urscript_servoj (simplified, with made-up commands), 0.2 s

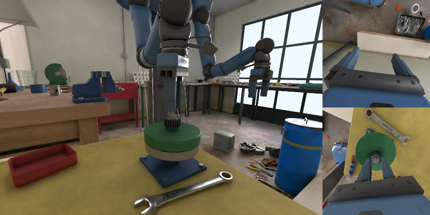R joints 12 28 81 0 -109 133, 585 -321 175, -1 0 -100, 58 -81 0, 30. L joints 3 12 104 0 -115 -3, 493 237 163, 0 0 -100, 0 100 0, 94. Torso joints 834. Base. Camera 906 -532 248, -86 47 -20, 48 88 1
right: servoj([0.2050, 0.4936, 1.4113, -0.0032, -1.9097, 2.3145])
right: rq_move(173)
left: servoj([0.0521, 0.2055, 1.8072, -0.0002, -2.0104, -0.0520])
left: rq_move(0)
set_torso([0.834])
set_base([0.000, 0.000, 0.0000])

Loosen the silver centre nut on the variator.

right: servoj([0.2056, 0.4849, 1.4054, -0.0029, -1.8955, 2.3577])
